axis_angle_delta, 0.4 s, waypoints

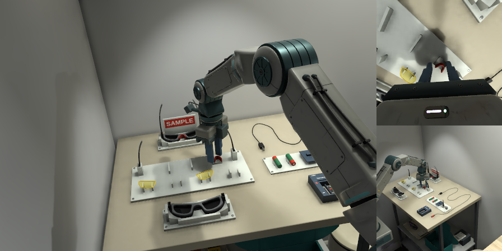R 680 182 35, 1 0 -100, 73 -69 1, 35. Camera -210 304 621, 88 -5 -46, -11 -99 -11

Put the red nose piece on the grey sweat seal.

position: 0.0 0.0 0.0; rotation: 0.30 -0.95 0.00 0.5; gripper: 2.1
